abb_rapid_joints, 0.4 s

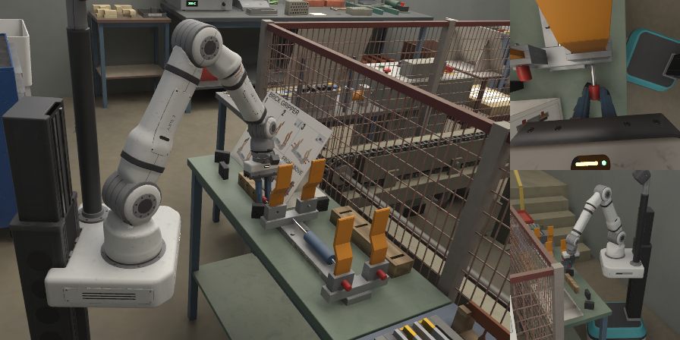R joints -40 22 120 -19 42 121, 420 238 897, 9 -20 -98, -92 -39 -1, 16. Torso joints 461. Base. Camera 236 -1028 1657, 10 88 -46, 99 -7 9
MoveAbsJ [-39.8,22.3,120.4,-18.6,42.0,121.2], vmax, fine, tool0;
g_MoveTo 16.4;
Set_torso [461.1];
Set_base [0.0,0.0,0.0];

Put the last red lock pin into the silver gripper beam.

MoveAbsJ [-38.5,22.3,120.4,-18.8,41.8,120.0], vmax, fine, tool0;
g_MoveTo 0.4;
Set_base [-0.2,0.0,0.0];
